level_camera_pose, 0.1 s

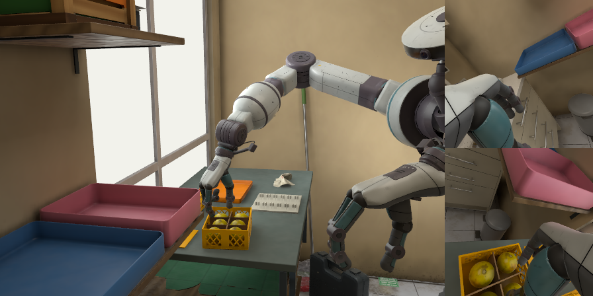R -16 459 1305, 16 98 12, -77 20 -60, 32, tips 22 22 153, 21 94 155, 9 54 91. L 220 302 612, -20 98 -4, 96 21 18, 59, tips 21 -18 154, 34 -97 155, 9 -98 155. Base. Camera 574, 0 19 98, 100 2 0
R496615576516598512423520440032t500500500i500500500m500500500 L555575403480598496596521518059t500500500i500500500m500500500 B500500500

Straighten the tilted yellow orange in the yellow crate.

R497618573520597515424526441033t499500500 L555575403480598496596521518060i500499500
